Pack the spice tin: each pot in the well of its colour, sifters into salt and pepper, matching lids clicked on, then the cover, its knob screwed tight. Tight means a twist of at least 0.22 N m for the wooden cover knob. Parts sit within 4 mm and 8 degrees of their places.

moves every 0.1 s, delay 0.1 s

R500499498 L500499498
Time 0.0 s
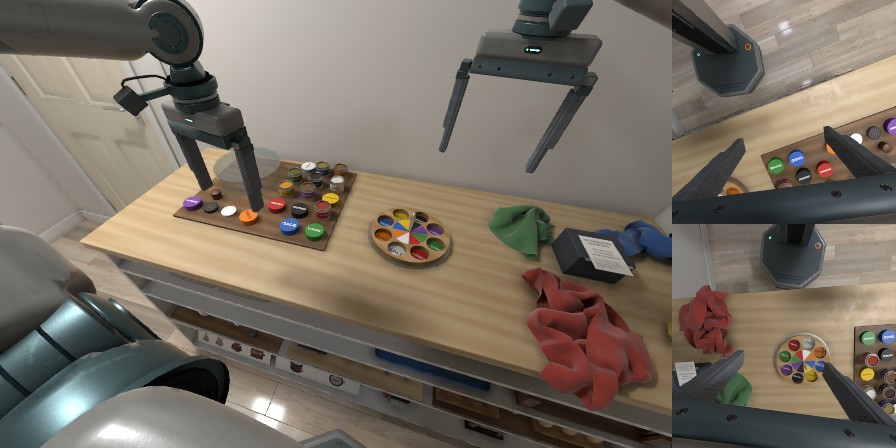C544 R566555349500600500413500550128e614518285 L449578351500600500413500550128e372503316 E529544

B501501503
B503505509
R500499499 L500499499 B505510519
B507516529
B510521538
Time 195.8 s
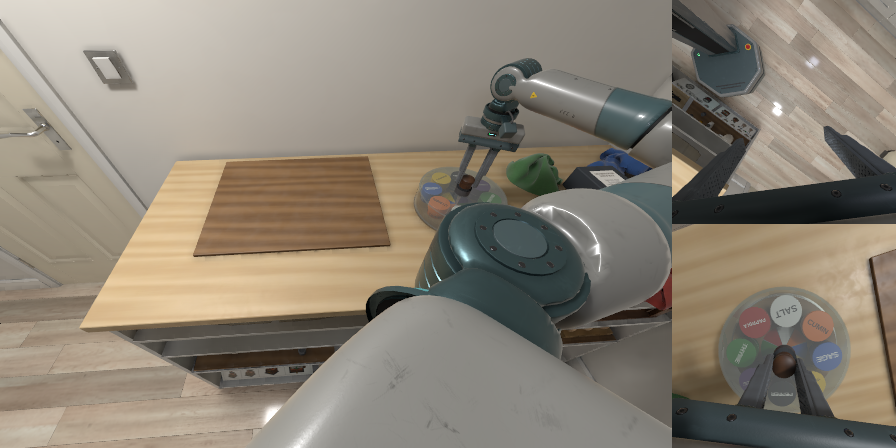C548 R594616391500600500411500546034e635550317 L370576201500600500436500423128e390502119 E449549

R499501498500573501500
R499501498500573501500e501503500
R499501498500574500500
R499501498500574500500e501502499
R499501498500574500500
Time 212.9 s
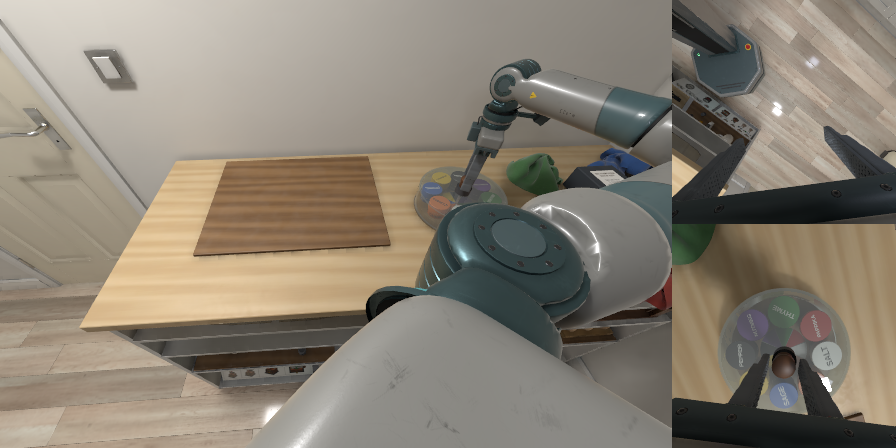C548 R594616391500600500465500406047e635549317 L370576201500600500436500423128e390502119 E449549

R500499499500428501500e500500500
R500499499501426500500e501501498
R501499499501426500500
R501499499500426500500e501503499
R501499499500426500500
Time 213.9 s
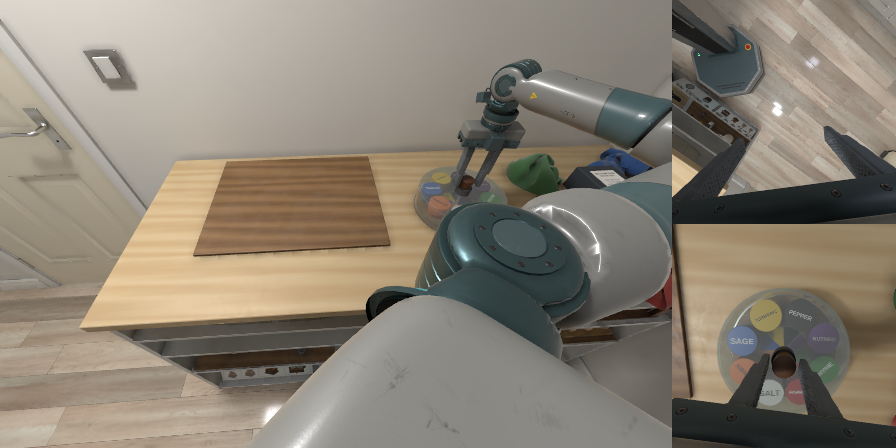C548 R594616391500600500600500503047e636549317 L370576201500600500436500423128e390502119 E449549

R500499499500426500500
R500499499500426501500e500501500
R500499499500426501500
R501499499500426500500e500502501
R501499499500426500500
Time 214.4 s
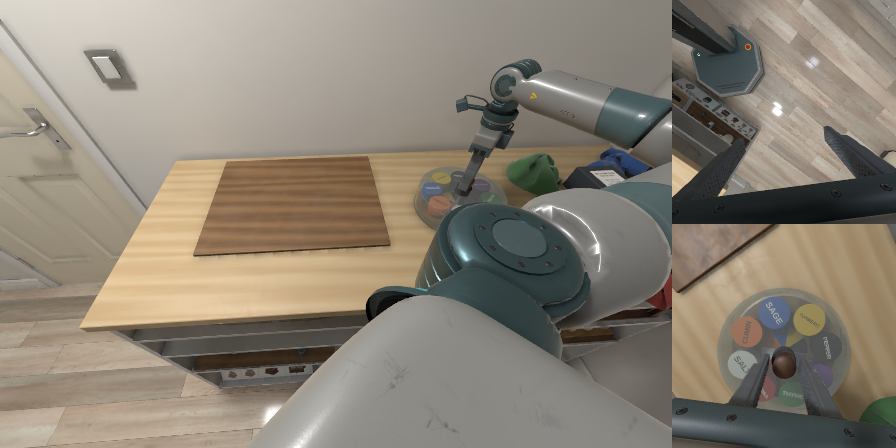C548 R594616391500600500552500585047e636549317 L370576201500600500436500423128e390502119 E449549

R501499499500426500500e500502501
R500499499500426500500
R500499499500426500500e501502500
R500499499500426500500
R500499499500429500500e501502500
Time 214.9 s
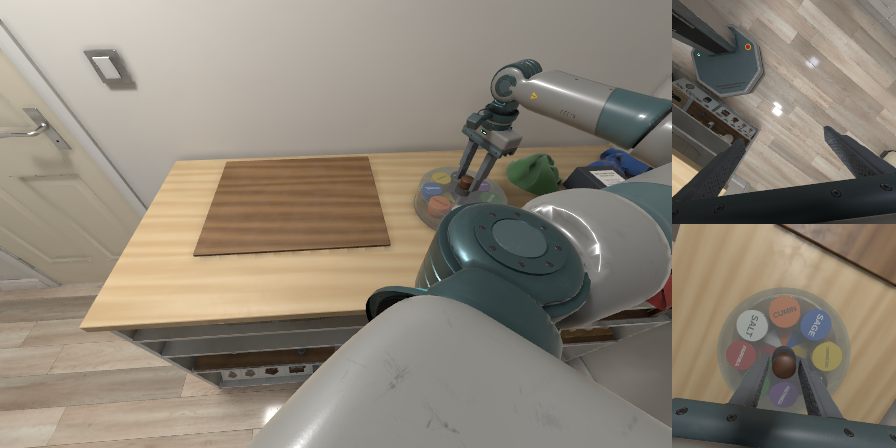C548 R594616391500600500457500590047e636549317 L370576201500600500436500423128e390502119 E449549

R500499499500448500500
R500499499500470500500
hold
R501499499500496500482
hold
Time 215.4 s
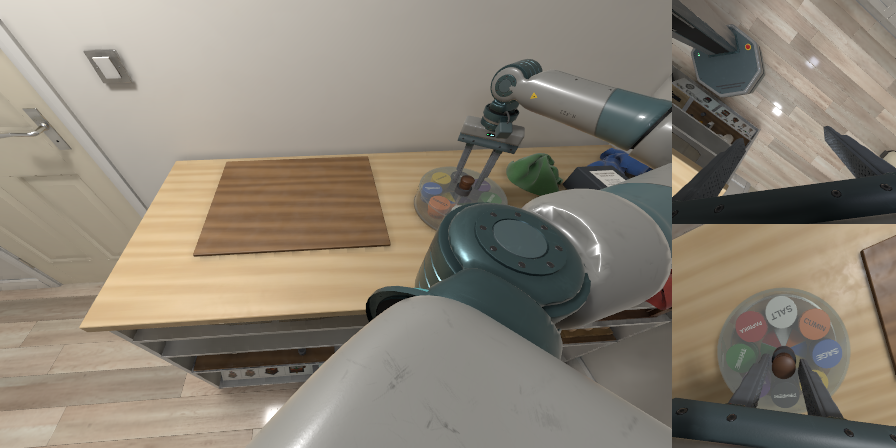C548 R594616391500600500411500546047e636550317 L370576201500600500436500423128e390502119 E449549

hold
hold
R500500499500501500500
R500501499500508500500
R500503499500517500500
R500503499500535500500e501501500
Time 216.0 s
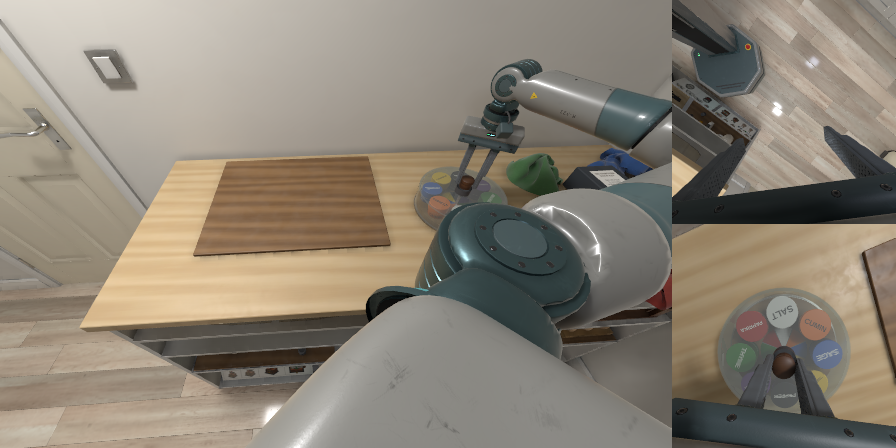C548 R594616391500600500411500546035e636550317 L370576201500600500436500423128e390502119 E449549

R500503499500551500500
R500503499500563500500e500502501
R500503499500568500500
R501503499500570500500e500502501
R501503499500571500500
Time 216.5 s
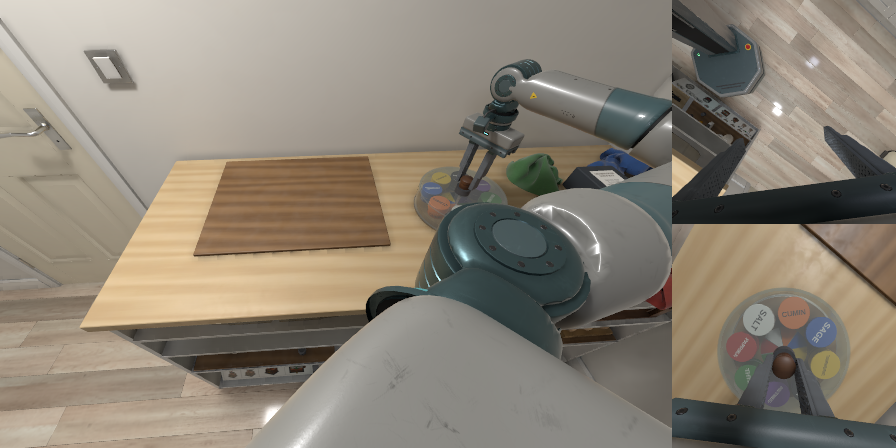C548 R594616391500600500456500590035e636549317 L370576201500600500436500423128e390502119 E449549

R501503499500572500500e501502499
R501503499500572500500
R501503499500572500500e501503500
R501503498500572500500
R501503498500572500500e501503500
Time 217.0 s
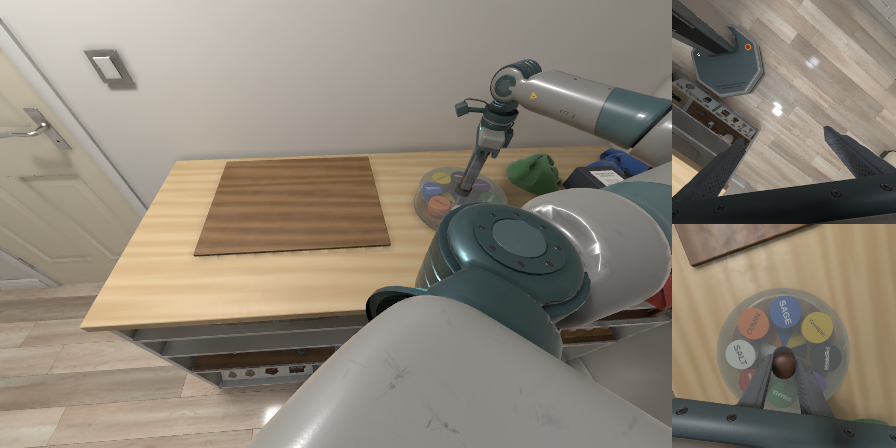C548 R594616391500600500547500588035e636549317 L370576201500600500436500423128e390502119 E449549

R500503498500571500500
R500503498500571500500e501502499
R500503498500571500500
R500503498500572500500e501502499
R500503498500572500500
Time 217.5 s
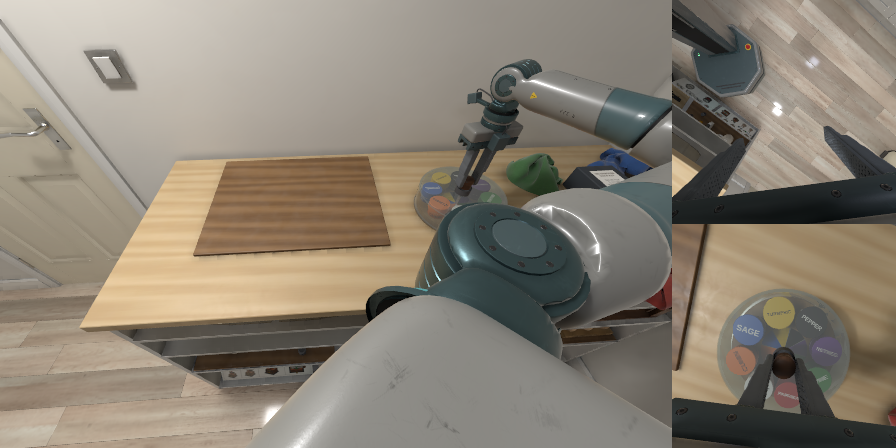C548 R594616391500600500599500513035e636549317 L370576201500600500436500423128e390502119 E449549

R500503498500572500500e500502501
R500503498500572500500
R500503498500571500500e500502501
R500503498500571500500
R500503498500571500500e501503500
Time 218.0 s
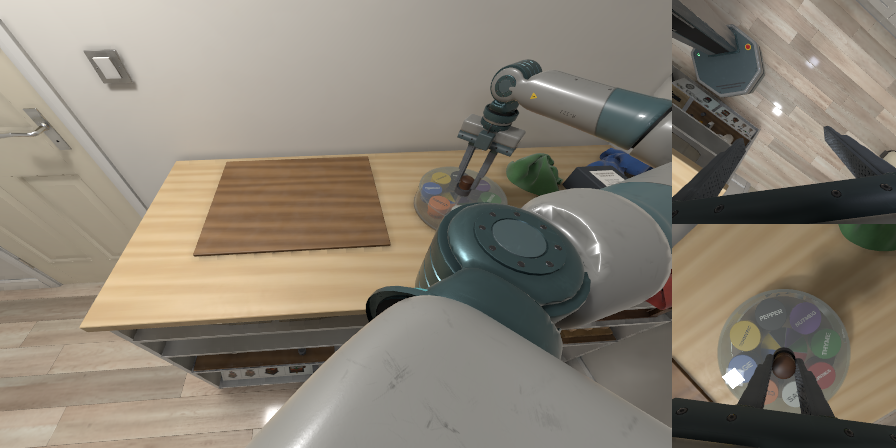C548 R594616391500600500568500426035e636549317 L370576201500600500436500423128e390502119 E449549

R499503498500571500500
R499503498500566500500e501503500
R499502498500560500500
R499502499500550501500
R500502499500541501500e500501501
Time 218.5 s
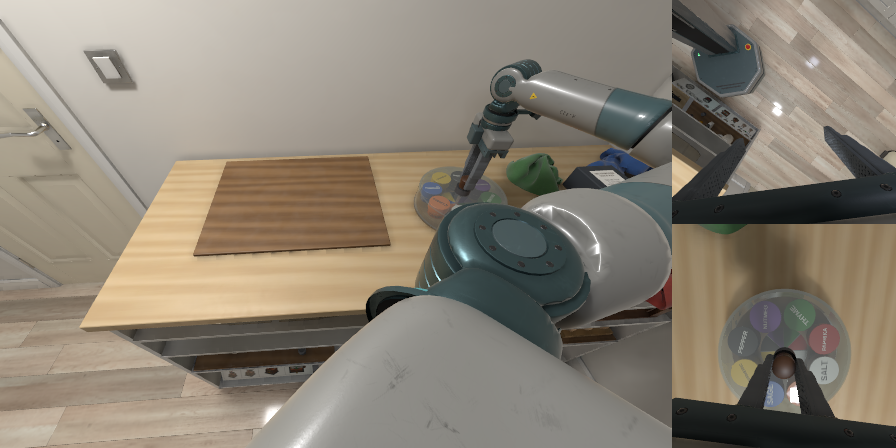C548 R594616391501600500484501401035e636549317 L370576201500600500436500423128e390502119 E449549

R501502498499528501500
hold
hold
hold
hold
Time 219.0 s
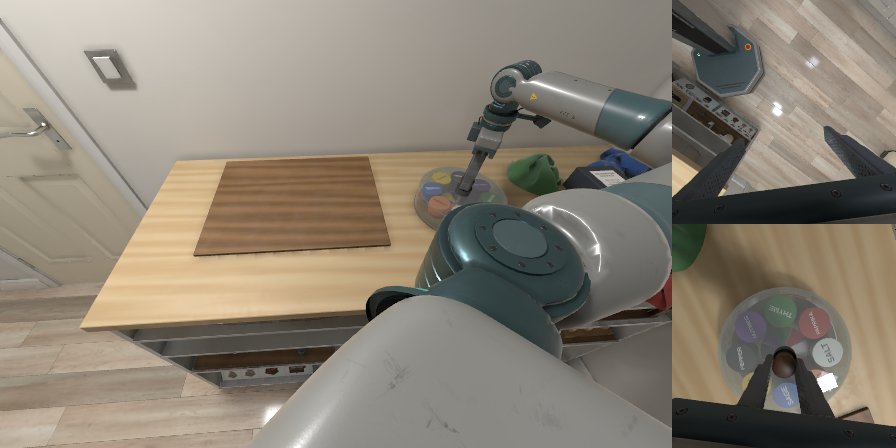C548 R594617391500600500451500413035e636550317 L370576201500600500436500423128e390502119 E449549

hold
R501502498500502500525
hold
R500500499
hold
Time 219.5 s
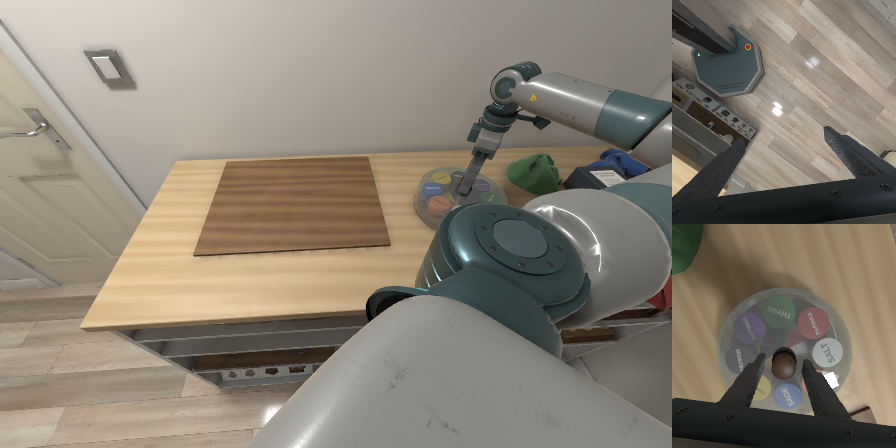C548 R594617391500600500450500414060e636550316 L370576201500600500436500423128e390502119 E449549

R500491499500499500500
R500478498500497500500
R499461496500495500540e499493501
R497444492500493500540e500484499
R494434485500490500540e500467495
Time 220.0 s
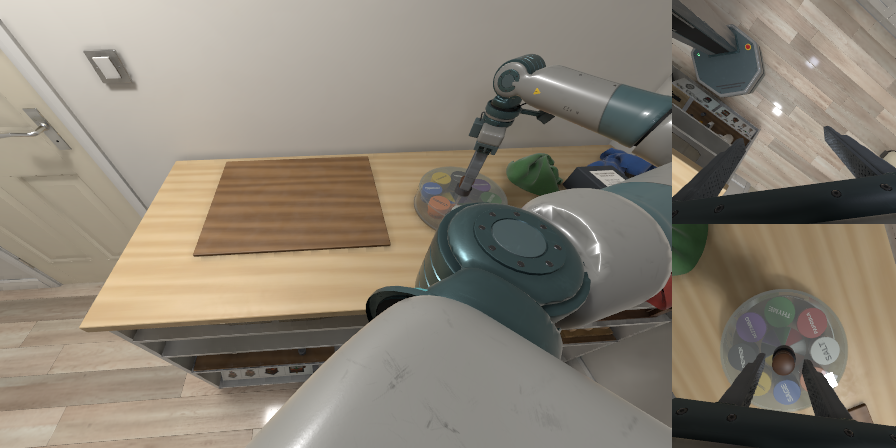C548 R594612390500600500451500413074e636548316 L370576201500600500436500423128e390502119 E449549

R490430477500488500528e500448488
R485435468500487500500e499437480
R481443461500487499500e498440476
R481456461500489500500e499456476
R483470466499491500500e500474482
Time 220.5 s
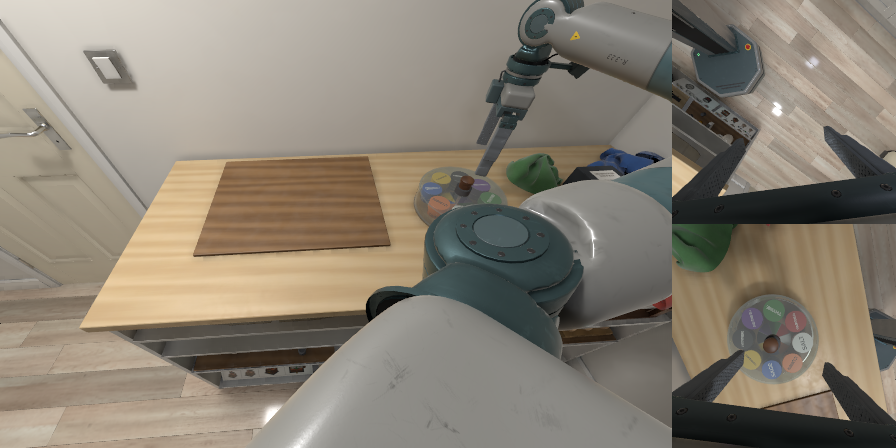C548 R590588382500600501465501406128e636531311 L370576201500600500436500423128e390502119 E449549

R488482475e501489488
hold
hold
hold
hold
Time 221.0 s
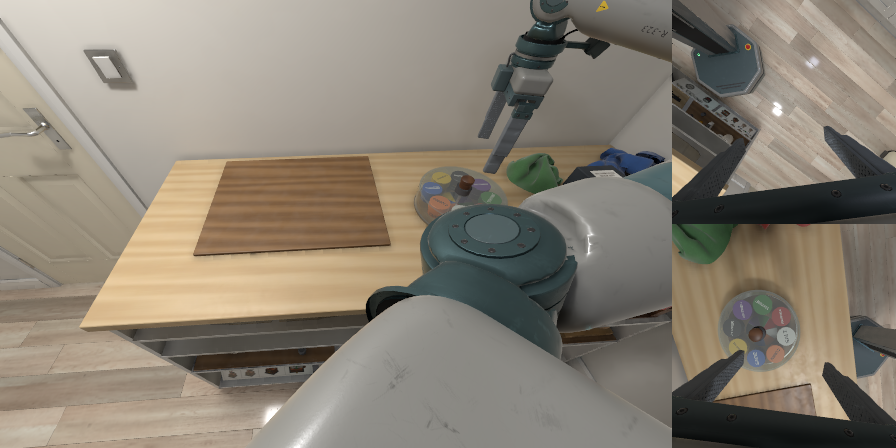C548 R585579373500600500472500404128e636524306 L370576201500600500436500423128e390502119 E449549

hold
hold
hold
hold
hold
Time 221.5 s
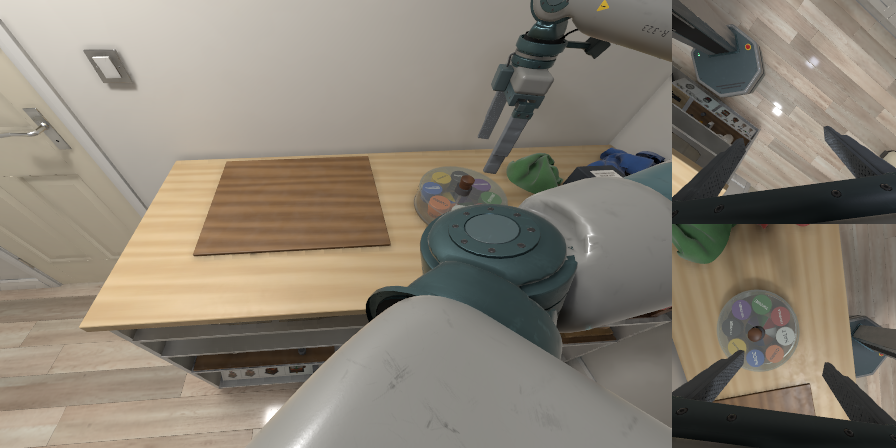C548 R585579373500600500472500404128e636524306 L370576201500600500436500423128e390502119 E449549

hold
hold
hold
hold
hold
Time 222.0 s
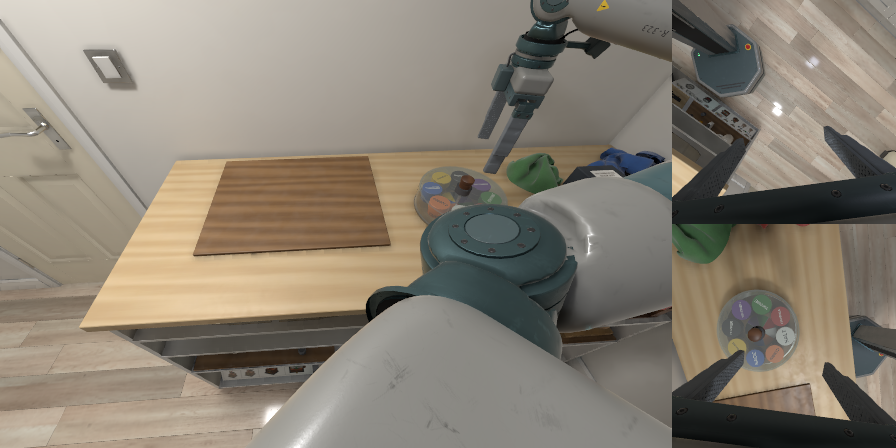C548 R585580373500600500472500404128e636524306 L370576201500600500436500423128e390502119 E449549

done
